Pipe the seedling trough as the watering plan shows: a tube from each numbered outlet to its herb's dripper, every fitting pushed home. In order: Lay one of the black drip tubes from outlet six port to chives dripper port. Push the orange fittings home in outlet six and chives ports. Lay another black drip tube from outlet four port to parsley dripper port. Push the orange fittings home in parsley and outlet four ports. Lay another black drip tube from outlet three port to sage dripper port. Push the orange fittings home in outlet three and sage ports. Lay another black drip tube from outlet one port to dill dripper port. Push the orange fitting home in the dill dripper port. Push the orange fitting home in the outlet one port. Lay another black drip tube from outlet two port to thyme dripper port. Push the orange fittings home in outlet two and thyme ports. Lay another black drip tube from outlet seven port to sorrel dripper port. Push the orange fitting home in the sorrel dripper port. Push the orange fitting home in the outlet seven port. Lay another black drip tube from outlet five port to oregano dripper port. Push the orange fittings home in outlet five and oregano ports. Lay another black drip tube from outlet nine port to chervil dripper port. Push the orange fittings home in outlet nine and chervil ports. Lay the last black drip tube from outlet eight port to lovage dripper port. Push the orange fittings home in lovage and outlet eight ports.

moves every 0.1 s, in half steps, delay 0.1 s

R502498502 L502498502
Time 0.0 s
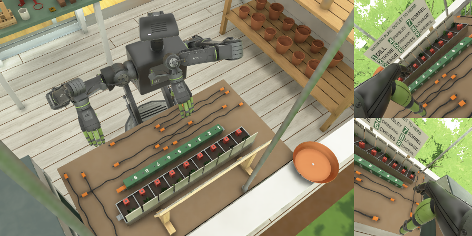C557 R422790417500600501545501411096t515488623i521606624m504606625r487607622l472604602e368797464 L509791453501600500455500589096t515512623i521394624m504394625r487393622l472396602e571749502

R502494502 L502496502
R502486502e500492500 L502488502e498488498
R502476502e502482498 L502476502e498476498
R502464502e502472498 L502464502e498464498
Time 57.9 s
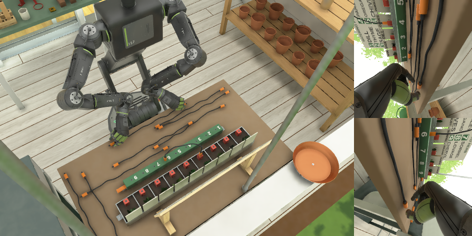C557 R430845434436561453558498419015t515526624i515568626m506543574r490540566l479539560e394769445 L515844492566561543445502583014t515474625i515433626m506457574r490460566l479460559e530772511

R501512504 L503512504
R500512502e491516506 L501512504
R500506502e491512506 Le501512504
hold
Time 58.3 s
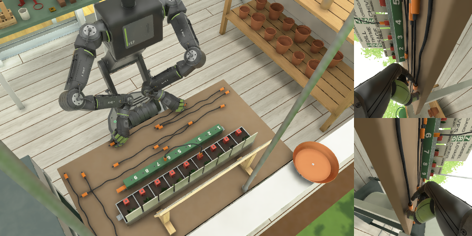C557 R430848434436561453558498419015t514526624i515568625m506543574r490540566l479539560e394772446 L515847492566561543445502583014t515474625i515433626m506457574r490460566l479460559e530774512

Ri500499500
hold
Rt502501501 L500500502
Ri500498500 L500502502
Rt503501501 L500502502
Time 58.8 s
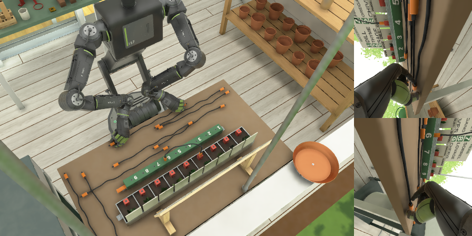C557 R430848435436561453558498419014t513526625i515568626m506543574r490540566l479539560e394772446 L515847492566561543445502583014t514474625i515433626m506457574r490460566l479460559e530774512

Rt503500500
hold
Rt504500499
Rt504500500i501499499
Lt502499500
R500498502t505500500
R500494502i500499500 L501496504t503499499
hold
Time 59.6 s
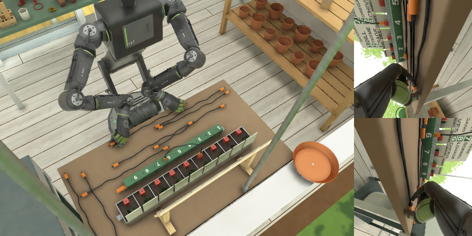C557 R430848434436561453558499419014t514526624i516567625m506543574r490540566l479539560e393772446 L515847492566561543445502583014t514474625i515433626m506457574r490460566l479460559e530774512

hold
Ri500501500
Lt501500500
Rt501504500i500496500 Lt500497501i500506500
Rt499504500i499497500
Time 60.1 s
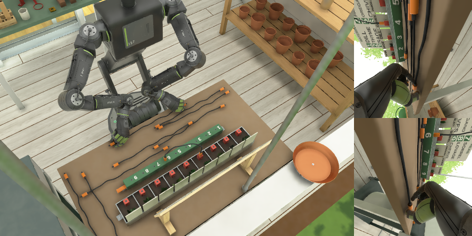C557 R430848434436561453558499419014t516526624i516567625m506543574r490540566l479539560e393772446 L515846492566561543445502584013t516473624i515434626m506457574r490460566l479460559e530774512

R500496502t499504500i500496500 Li500506500
Rt499504500i500496500 Lt500495500i501506500
Rt499503500i500496500 Lt500495500i501506500
Rt500504500i500496500 Lt500495500i501506500
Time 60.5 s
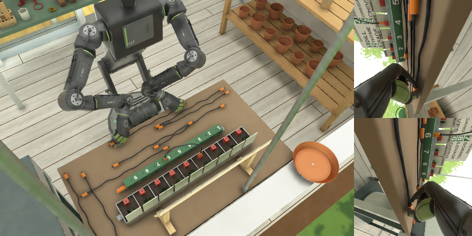C557 R430848434436561453558499419006t515531624i515561625m506543574r490540566l479539560e393772446 L515846492566561543445502583004t515468625i516441626m506457574r490460566l479460559e530774512

Rt500504500i500496500 Lt500499500i500502500
Rt500504500i500496500 Lt500493498i501508497m500500499r500500499
Rt500500499i500499500 Lt501486495i502515494m500500497r500500497l500500497
Rt501505498i501494498m500500499r500500499l500500499 Lt501489496i502511496l501500497
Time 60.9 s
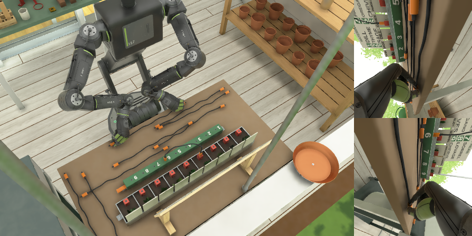C557 R430847434436561453558498419003t515534624i516559626m506543574r490540566l479539560e393772446 L515846492566561543445502584002t515467625i516443626m506457573r490460565l478460559e530774512

Rt501512496i502488495m500500497r500500497l500500497 Lt501491497i501508497m500500497r500500497
Rt502516495i503485494l501500497 Lm500500497r500500497l501499498
Rt502516495m500500497r500500497 Lm500500497l500500498
Rt502516494i503485494m500500497r500500497l501501497 Lm500500497r500500497l500500498
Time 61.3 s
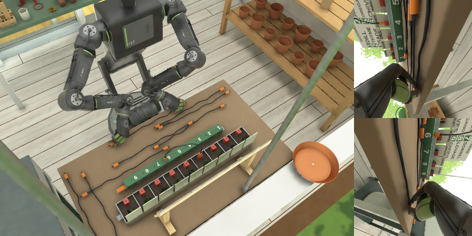C557 R430847434436561453558498419001t515535624i516557625m506544571r490540563l479539557e393772446 L515846492566561543445502584002t515467624i516443625m506456570r490460562l479460556e530774512

Ri502485494m500500497 Lm500500497r500500497l500500498
Rt502516494m500500497r500500497
Ri502484494m500500497r500501497l500500498 Lm500500497r500499498l500499498
Rm500500497l500500498
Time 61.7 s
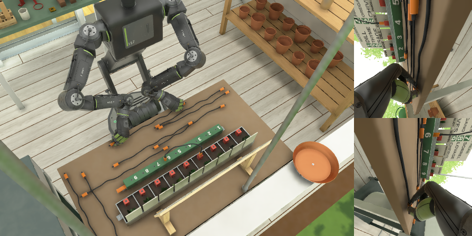C557 R430847434436561453558498419000t515535623i516557625m506544567r490540559l479540554e393772446 L515846492566561543445502583002t515467624i516443625m506456566r490460558l479460553e530774512

Rm500500497r500501497
Rm500500497l500501498 Lm500499498r499499499l500499499
hold
Lt501494498i501506498r500499499
Rt503516494m500501499r500502499l500501499 Lt500498499i500502499m500501501r501500500
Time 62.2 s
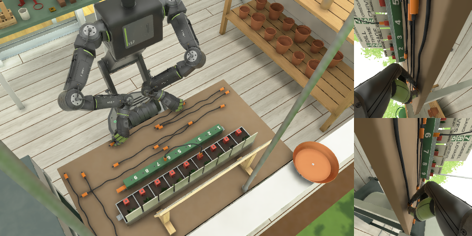C557 R430847434436561453558498419000t515535623i516557625m506544564r490541557l478541551e393772446 L515846492566561543445502583003t515467624i516443625m507455563r490459557l478458552e530774512

Lt500501500i500499500m500501501r501501501l500501501
Lt500503500i500497500r500501501
Lt500504500i499496500
hold
Lt500501500i499495500m500500502r500500502l501500501
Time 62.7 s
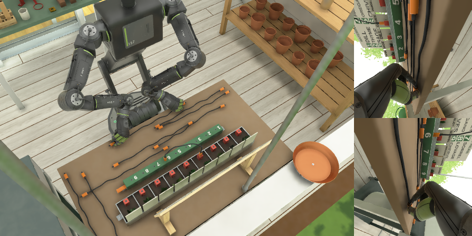C557 R430847434436561453558498419001t515535623i516557625m506545563r490543556l478542550e393772446 L515846492566561543445502583008t515471624i516440625m507456564r491460558l478459552e530774512

Lt500499500m500500504r500500504l500500502
Lr500501504l501503503
Lm500502504r500502503l501502503
L499498504m500502504r500500502l501501503
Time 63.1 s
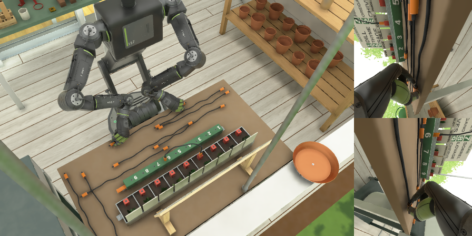C557 R430847434436561453558498419001t515535623i516557625m506545563r490543556l478542550e393772446 L515846492566561543445502583010t515471624i515436625m507456568r491460562l479461555e530774512

Lm500501504r500500502l500500502
Ll500500502
Lr500500502l500500502
Lm499499501
Lm499499501
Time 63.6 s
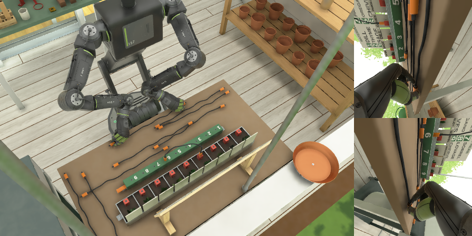C557 R430847434436561453558498419001t515535623i516557625m506545563r490543556l478542550e393772446 L515846492566561543445502584009t515471624i515435625m507458572r491461565l479461559e530774512

Lm500499501r499499501l500500501
Lt500496500i501505500m500499502
Rt504516495
Lt500496500i500505500
Lt500496500i500505500
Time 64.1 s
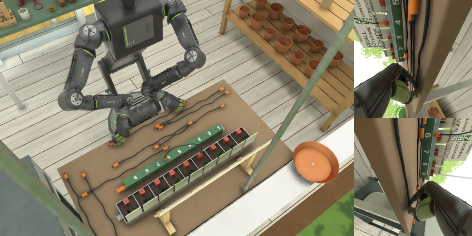C557 R430847434436561453558498419001t515535624i516557625m506545563r490543556l478542550e393772446 L515846492566561543445502583004t515467624i516440626m506457574r490460566l479461560e530774512

Li500505500
Li501504499
Lt501491497i502510496m500500497r500500498l500499498
Lt502484494i503516493r500500497l501500497
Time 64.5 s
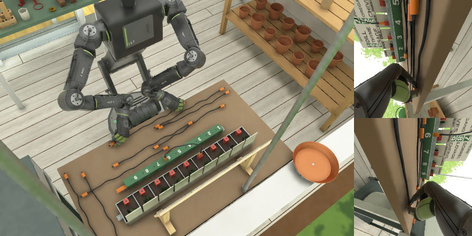C557 R430847434436561453558498419001t515535624i516557625m506545563r490543556l478542550e393772446 L515846492566561543445502583002t515467625i516442626m506456574r490460566l479461559e530774512

Lt502482493i503517493m500500497l501500497
Lt502481493i503517493m500500497r500500497l501499497
Lm500500497r500500497l501500497
Lm500500497l500500498
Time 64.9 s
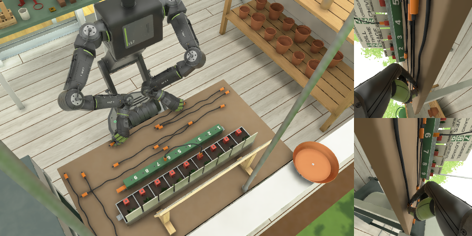C557 R430847434436561453558498419001t515535624i516557625m506545563r490543556l478542550e393772446 L515846492567561543445502583001t515465624i517443625m506456570r490460562l479460555e530774512

Lm500500497r500499497l500500498
Lt503485495i502515495m500500497l500500498
Lt502490497i500509497m500500497r500499497l500499498
Lt502488496i501511496m500500497l500499498
Lt502490497i501510496m500500497r500499498
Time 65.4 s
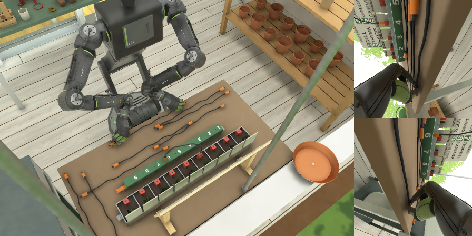C557 R430847434436561453558498419001t515535624i516557625m506545563r490543556l478542550e393772446 L515846492566561543445502583001t515466624i516442625m506456566r490459558l478460553e530774512

R500496502502500498500t504520493i503481492 L500496502498498502500t502488497i502511496m500499498l500499499
R503486504508500486500t505522491i504478490 L498484500490498512500t503487496i502513496m500499498r500499499l500499499
R507474507516500477500t504523491 L495472497484500523500t502486495i502513495r500499499
R510470510521498472500t503524490i504477489 L491472496479500530500
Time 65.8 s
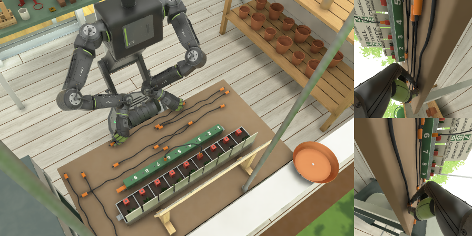C557 R430847435439565455558498419000t517536624i516557625m506545563r490543556l478542550e391770446 L515845492564565541444502583002t515466624i516442625m506455563r490458557l478459551e532773513

R512474512521498470500 L489476494479500530500r500499499
R512480510521500470500e446470514 L488478492479500530500
R514482508523500469500e444468516 L488482492479500532500
R513480506523500469500i502476488e445474522 L492482491477498533500
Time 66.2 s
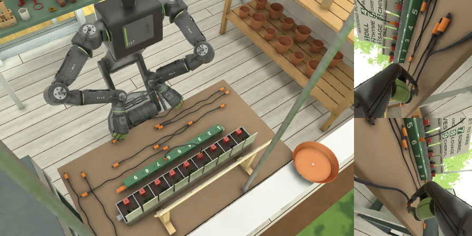C557 R434842437458585469558499419000t517536624i519557625m506545563r490543556l478542550e375761449 L511841489544585528444502583002t515465624i516442625m506455563r490457556l478458551e544768519

R513476502521500470500e440478527 L494480489477498531500
R516464489521500470500e444472529 L498476480476494527500
R522450476521500472500 L501472469476490525500
R527438460519500472500 L507468460476486523500
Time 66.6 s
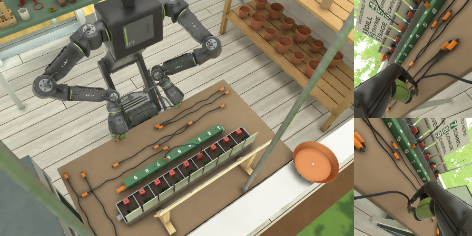C557 R437837437476595482558499419000t517536624i517557625m506545563r490543556l478542550e366757454 L509837486525596515442503581002t515465624i516442625m506455563r490457556l478458551e551766524

R529430450519498472500 L512466455475484521500
R529428446520498474500 L516464452473482521500
R527428446520498474500 L516464452473482521500
R527428446519498472500 L514466455475484521500
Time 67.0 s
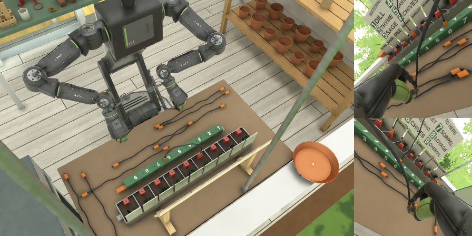C557 R444824427496600497559500419000t517536624i516557625m506545563r490543556l478542550e359752458 L510830475508600498432506573002t515465624i516442625m506455563r490457556l478458551e557765529

R529428446519500472500 L514468455473484521500
R531432448519500472500 L514470453473482521500
R540436450519498472500e525482483 L515474450473482521500
R555444453520498474500 L517480446475484521500
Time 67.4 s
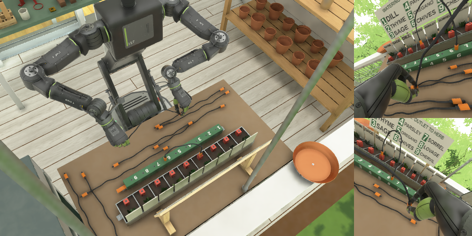C557 R453807413519597514559500420000t517536624i516557625m506545563r490543556l478542550e360747457 L513823462491597477421507561002t515465624i516442625m506455563r490457556l478458551e560767533

R569450457518498474500 L516486442475484521500
R583462464518498476500 L515492438475484519500
R592468467518500476500 L515500436477486518500t503484495i503516494
R596474470518500476500 L515504436477486518500t503481494i503518493
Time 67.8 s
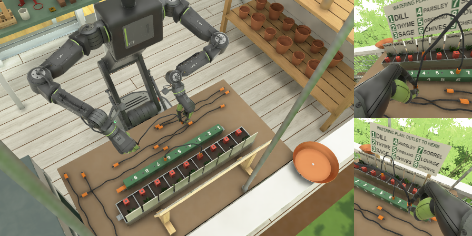C557 R469798404536589528561500421000t517536624i516557625m506545563r490543556l478542550e374747449 L515820447480589458413504550002t515465624i516442625m506455563r490457556l478458551e558772533

R595482473516500477500 L514508441477486518500t504479492i504520491e482524489
R586500480511500484500 L510510453484490513500t503477491i504523490
R577520488504500491500 L508510468491494506500t503476490i503524489
R569536498 L504508477t504476490i500525488
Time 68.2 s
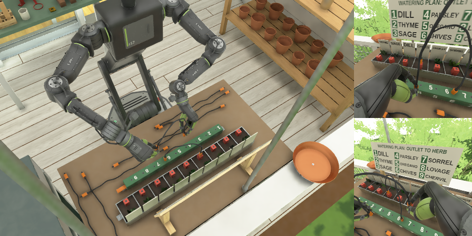C557 R490796398548579538561500421000t517536624i516557625m506545563r490543556l478542550e391752443 L518822434474580445409500542000t514464624i520443625m506455563r490457556l478458551e555777531

R562546503e565520490 L505510483t506476490
R560548503 L504512487i503524489
R560548503 L504512487
R560550503 L506514487
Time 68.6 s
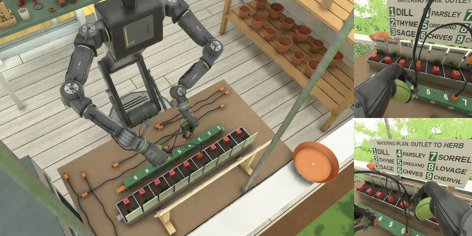C557 R502805398549579538561500421000t517536624i516557625m506545563r490543556l478542550e401755442 L519824430475579444409500541001t514465624i516443625m506455562r490457556l478458551e553777530

R559548501t501524490i504476489 L506512487
R558548504 L504512487
R554544504 L504512487
R533526504
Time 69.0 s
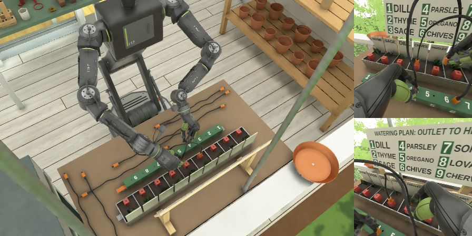C557 R517818398549579538562500421000t516536624i517557625m506545563r490543556l478542550e420765444 L520828425475579444409500541001t516465624i516443625m506455562r490457556l478458551e550779528

R511506504
hold
R498496502
L500498502
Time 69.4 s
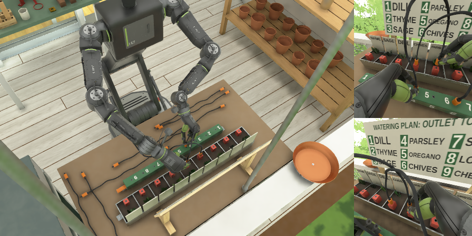C557 R520820398549579537561500421000t515536624i517557625m506545563r490543556l478542550e422766445 L520829425475579444409500541001t516465624i516443625m506455562r490457556l478458551e549779528

hold
hold
hold
R499496506
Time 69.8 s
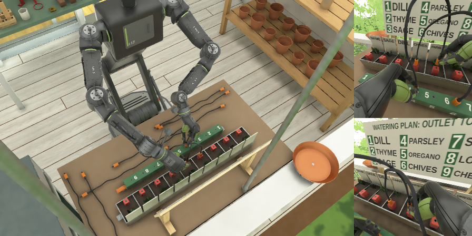C557 R520820397549579537561500421000t515536624i517557625m506545563r490543556l478542550e422766445 L520829425475579444409500541001t516465624i516443625m506455562r490457556l478458551e549780527

R497496507
hold
R499496504
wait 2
R498502502498500502500 L502500502505500495500
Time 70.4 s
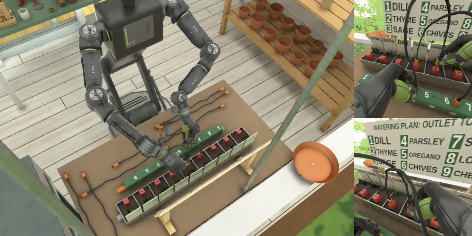C557 R520820398549579537561500421000t515536624i517557625m506545563r490543556l478542550e422766444 L520829425475579444409500541001t516465624i516443625m506455562r490457556l478458551e549780527

R496506503499500504500t504524490i504476489 L504502501509500492500
R497506505499500504500 L502504502
R499504504 L501506504
R499504504 L499506504
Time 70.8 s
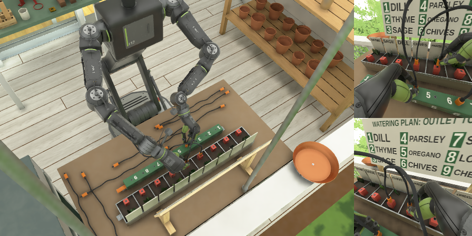C557 R519822398547580537561500421000t515536624i516557625m506545563r490543556l478542550e422766445 L521830425478582447409501541001t516465624i516443625m506455562r490457556l478458551e548779526

R499504504 L501504504
L498504502502500500500
R501498504t502518492 Lt502477490
Rt499498502i499503502m500499511r500497510l501497509 L498500502500500500500
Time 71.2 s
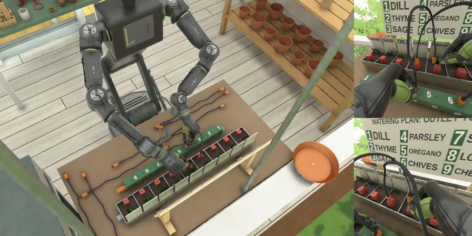C557 R519823398547580537561500421000t516542622i517551623m506545563r490543556l478542550e422767445 L521831425478582448409502541000t517464624i516443625m506455562r490457556l478458551e548779526

Rt499499502
Rt499500502i499501502
Rt500503501i500498501 L500498502
Rt500504499i500496499
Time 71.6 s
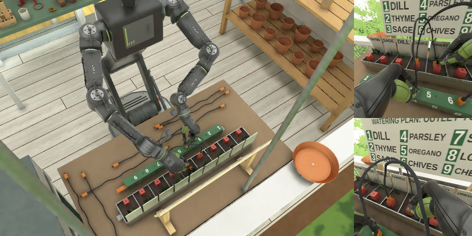C557 R519823398547580537561500421000t515540624i516554625m506544573r490540565l479539559e422767445 L521831425478582447409502541000t517464624i516443625m506455562r490457556l478458551e548779526

Rt502515494i503485494m500500498r500500498l500501499 Lt501477490
Rt502523490i504478490m500500497r500500497l501500497
Rt501513496i502488496m500500497l501501497
R492488503t501507498i501493498m500500498r500500498 L499494504
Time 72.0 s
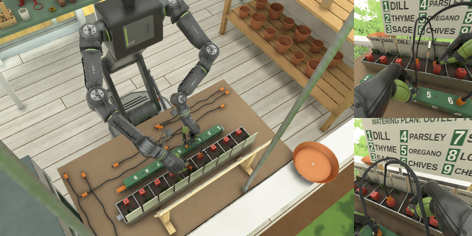C557 R519823398547580537561500421000t515543624i517552625m506544572r490540564l479539558e422767445 L521831425478582447409502541000t517464624i516443625m506455562r490457556l478458551e548779526

R470458503t501500499i500499499m500499500r499500500l500501500 L499478504
R446430504t501489500i499509500m500500502r500500502l500500502 L500454502
R428418505t500483500i498516500m500500504 L500422500
R418422507r500500502l500500502 L500400502e515450491
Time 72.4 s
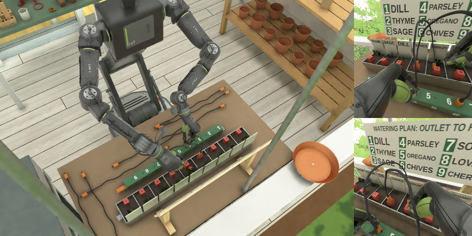C557 R511813398547580536561500421000t515538624i517556626m506543572r490540564l479540558e408759442 L521824425478582448409501541000t517464624i516443625m506455562r490457556l478458551e550776526

R412434508r500500502l500500502 L500394502t500477490e515442491
R408448511499502504500t500497500i499503500 L502392502e511446492
R403470516490506514500 L502392502e506446491
R398488521486510521500 L502390502e505446493
